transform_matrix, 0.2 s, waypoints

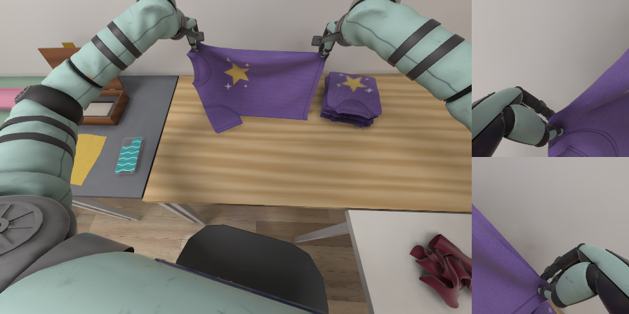R 709 -86 217, 23 3 -97, 96 12 23, 1, tips 14 34 103, 19 49 106, 2 47 105. L 663 298 219, 23 3 -97, -96 -12 -24, 0, tips 16 -36 104, 18 -49 106, 2 -40 103. Base. Head 15 52. Camera 148 20 537, 45 16 -88, 25 -97 -4
right matrix: -0.124 0.965 0.232 0.709 0.992 0.121 0.027 -0.086 -0.002 0.234 -0.972 0.217; gripper: 0.001; thumb: 0.014 0.034 0.103; index: 0.019 0.049 0.106; middle: 0.002 0.047 0.105
left matrix: 0.126 -0.964 0.235 0.663 -0.992 -0.121 0.035 0.298 -0.005 -0.237 -0.971 0.219; gripper: 0.000; thumb: 0.016 -0.036 0.104; index: 0.018 -0.049 0.106; middle: 0.002 -0.040 0.103
base: 0.000 0.000 0.000
head: 0.258 0.914

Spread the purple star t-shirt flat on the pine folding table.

right matrix: -0.120 0.964 0.236 0.709 0.993 0.117 0.027 -0.086 -0.002 0.238 -0.971 0.218; gripper: 0.000; thumb: 0.018 0.067 0.083; index: 0.016 0.023 0.092; middle: 0.004 0.035 0.098
left matrix: 0.126 -0.964 0.235 0.663 -0.992 -0.121 0.035 0.298 -0.005 -0.237 -0.971 0.220; thumb: 0.018 -0.070 0.082; index: 0.016 -0.021 0.091; middle: 0.004 -0.034 0.099
